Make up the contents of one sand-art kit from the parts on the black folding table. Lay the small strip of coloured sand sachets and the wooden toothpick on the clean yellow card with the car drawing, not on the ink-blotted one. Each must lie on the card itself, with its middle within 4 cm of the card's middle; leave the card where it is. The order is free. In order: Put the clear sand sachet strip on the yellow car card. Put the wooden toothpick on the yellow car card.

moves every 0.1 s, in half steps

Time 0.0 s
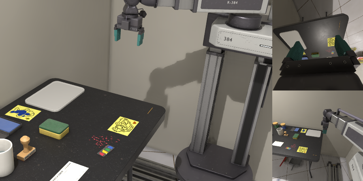C528 R500633609500600500592500460094e524585613

hold
B500505500
B500518500
B500534500
B500545500
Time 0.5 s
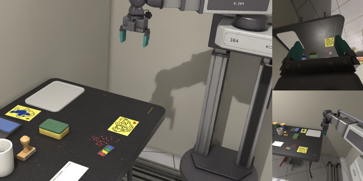C528 R506634606500600500592500460094e530585610

B500546500
B500537499
B500520499
hold
hold
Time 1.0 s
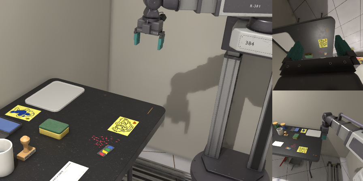C528 R520633600500600500592500460094e545585604

hold
hold
hold
hold
hold
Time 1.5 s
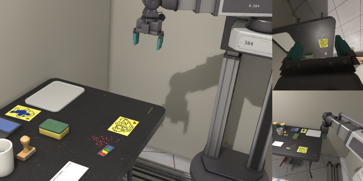C528 R520633600500600500592500460094e544585605

R499500498500502500500
R493500492499508503500
R488500483497516503500
R483500474494526506500
R476500466490534508500
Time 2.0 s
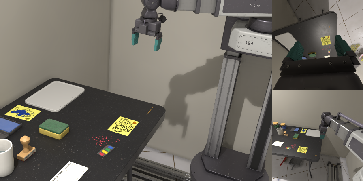C528 R518633597497600497586501449094e544585603

R470498455488542508500
R465498446485550507500
R462496437481558506500
R460494431477564508500
R457492422472570505500
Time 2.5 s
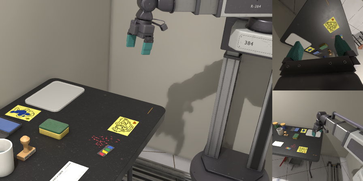C528 R509633582487598487553496416094e539585596

R454490414467576503500
R454488408464580500500
R455486403461582496500
R456482397455586492500
R458480394451586487500
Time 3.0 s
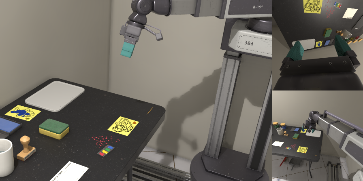C528 R497629559475592469487465407094e534585584

R459476391446588483500
R463474392444584479500
R466472393443582475500
R470472394441578469500
R473472397442576467500
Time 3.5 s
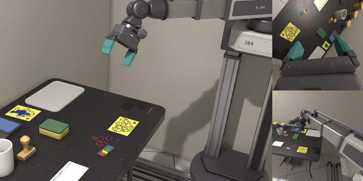C528 R489623533465579451427444462094e529585569

R477470402442570465500
R483470406444564464500
R485472412445558464500
R488474420450552464500
R489476430454546465500
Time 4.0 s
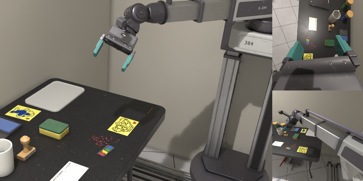C528 R485617512458567438409468526094e527585555

R492478439457540468500
R495480447463532472500
R496482457471526476500
R497486465477520482500
R497490478483514489500
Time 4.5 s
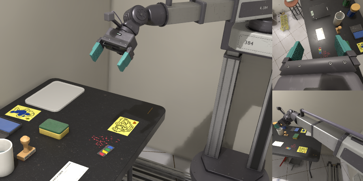C528 R483613501456559432415497553094e526584547

R500496487489508493500
hold
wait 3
R500504500
R500512500e500512500
R500522500e500522500
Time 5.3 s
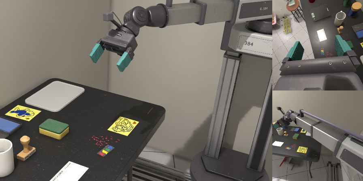C528 R483613500455557431416500555094e526586547

R499532498e500532500
R500540500e500540500
R500550500e497546499
R500556500e497548499
R500564500e496550495
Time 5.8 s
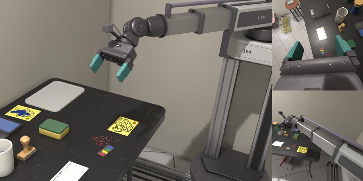C528 R483624500456558432416500555094e526595546

R500562500e497550497
R500560500e497548499
R500556500e500548500
R500558500e499548498
R500558500e499550498
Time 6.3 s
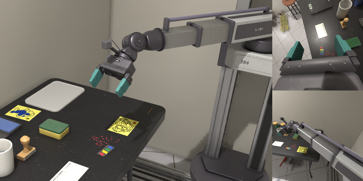C528 R483635500456559432416500555094e526608546

R500558500e499550498
R500556500e500548500
R500556500e500548500
R500558500e497550499
R500558500e497550499
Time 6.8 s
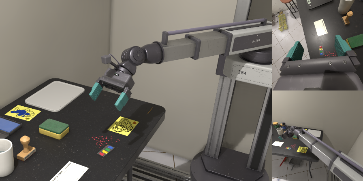C528 R483649500456559432416500555094e526620546

R500558500e497550499
R500558500e500550500
R500558500e500550500
R500556500e500550500
R500554500e500550500
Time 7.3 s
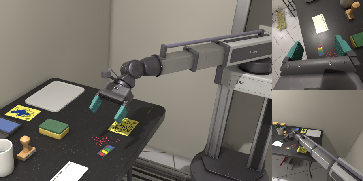C528 R483660500456559432416500555094e526633546

R500556500e500548500
R500558500e497550499
R500556500e497548499
R500556500e500548500
R500556500e500550500
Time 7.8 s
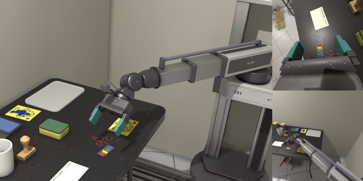C528 R483674500456559432416500555094e526645546

R500558500e497550499
R500556500e500548500
R500550500e501548502
R500542500e501548504
R500532500e501536502
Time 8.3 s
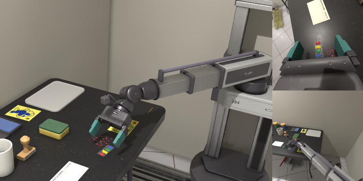C528 R483686500456558432416500555094e526658546

R500520500e501520502
hold
hold
hold
R504512499509498495460
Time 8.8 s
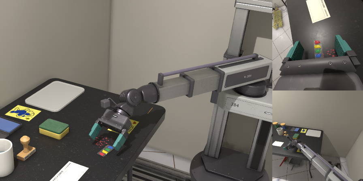C528 R483688500455557431416500555094e526660546

R507524496516498490460
R506528494520498489460
R503526497518500490500
R500518500512500492500
R500512500507500496460
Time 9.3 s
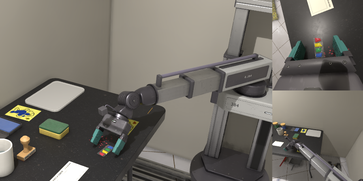C528 R484694499461569439416500554079e524660542

R500506500503500497467
hold
hold
hold
hold
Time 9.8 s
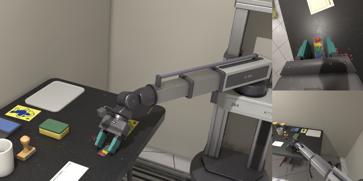C528 R484695499462570440416500554046e524660542

R500500500500500500460
R500500500500500500460
R500500500500500500463
hold
hold
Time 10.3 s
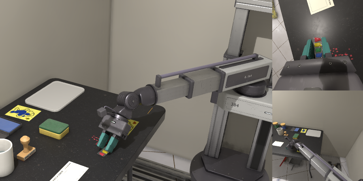C528 R484695499462570440416500554026e524660542

hold
R500496500497500503500
R501488504492500507500
R506478519484498510500
R512466542479496513500
R519464568477496514500
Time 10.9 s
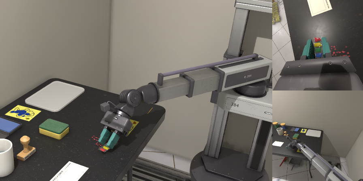C528 R485691503459562434415500553026e527660548

R526468588480494511500
R530478602485492507500
R530486606491492505500
R530496608496492501500
R531504610502492499500
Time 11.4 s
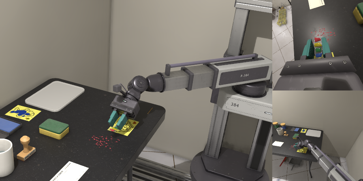C528 R492686526459552425412500548026e535660573

R526514595509492495500
R517522570515494493500
R510522543515496493500
R505514520
R502506506
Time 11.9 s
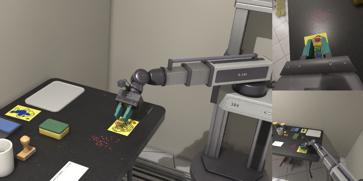C528 R497689541464559427410500544026e537660585

hold
hold
R499510503507500496500
R499518504513500494500
R499522503515500493500
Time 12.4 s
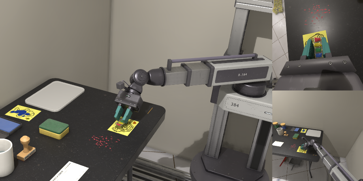C528 R497691542466563430410500544026e537660584

R500520500515500493500
R499514498511500494500
R499510498
R500504500504500499500
hold
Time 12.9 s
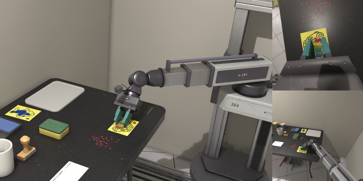C528 R496694542468569435410500544026e535661582

hold
hold
R502500499500500500520
hold
R500500500
hold
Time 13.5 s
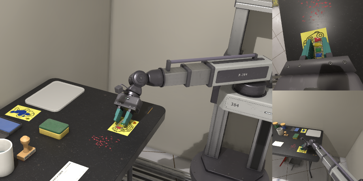C528 R497694542468570435410500544033e535660582

hold
hold
R500498500498500501500
R503492501494500502500
R506484506487500506500
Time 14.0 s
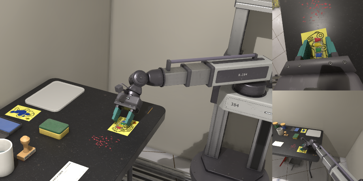C528 R497693542468568434410500544046e536660582

R520474523482500510500
R537466540477498512500
R554466560478498510500
R566472569482498508500
R572482575487496506500
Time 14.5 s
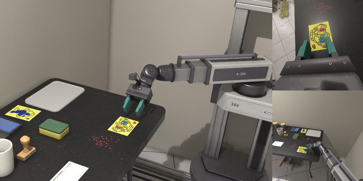C528 R508686555464553424410500543046e548660596

R573490577
R573498579498496501500
R572504575501496497500
R561512562507496496500
R545518544511498494500
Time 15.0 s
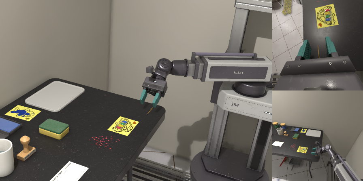C528 R525687572466554423408500540046e565660611

R523516524
hold
R501504502
R500500500502500499500
hold
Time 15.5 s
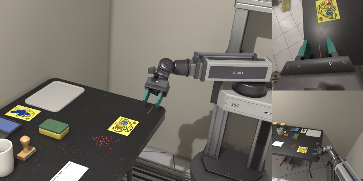C528 R527688574467557425408500540046e567661613

R500500500
R501508502506498498480
R501522504515498493500
R501530502520500491500
R500530500520500491500
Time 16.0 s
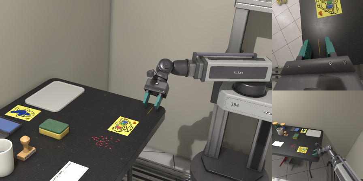C528 R527692574470565430408500540037e566660612

R499524498517500494500
R500518500513500495500
R500510500
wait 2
R500502500500500500474
hold
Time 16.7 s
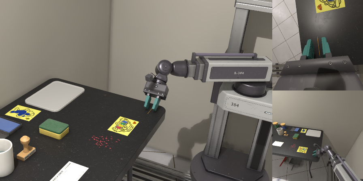C528 R527695574472571435408500540026e565660609

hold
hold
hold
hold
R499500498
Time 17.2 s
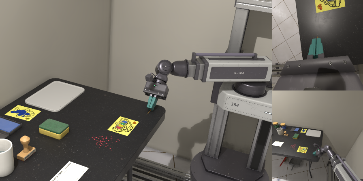C528 R527695574472571435408500540000e565660609

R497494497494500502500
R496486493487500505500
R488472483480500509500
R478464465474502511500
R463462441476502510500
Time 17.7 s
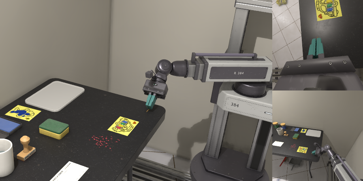C528 R525690571469561428408500540002e564660610

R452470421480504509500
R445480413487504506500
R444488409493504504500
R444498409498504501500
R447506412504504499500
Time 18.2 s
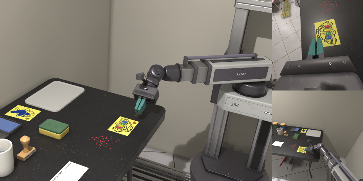C528 R512686550464553423409500542002e553660595

R457514428509504495500
R471520451513502494500
R485516475
R495508491506500498500
hold
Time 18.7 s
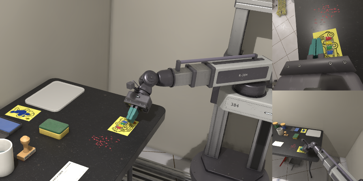C528 R506690540465559428410500544000e546661584

hold
hold
R499510498506500498500
R497520499513500494500
R497524499516500492500
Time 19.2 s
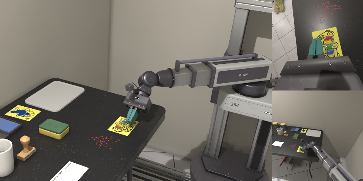C528 R505692539466564431410500544000e545660582

R499520498515500493500
R499514498509500495500
R500510500506500498500
R500504500504500499500
R500502500
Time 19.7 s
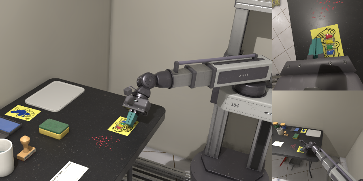C528 R505694539468570436410500544000e544661580

hold
hold
hold
R500500500500500500514
hold
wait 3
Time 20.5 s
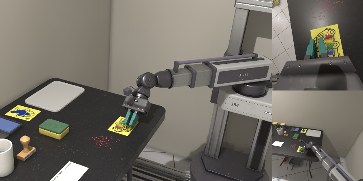C528 R505694539469570436410500544015e543660580

hold
R500496500494500502500
R501486502489500506500
R501476502484500508500
R503470501482500508500
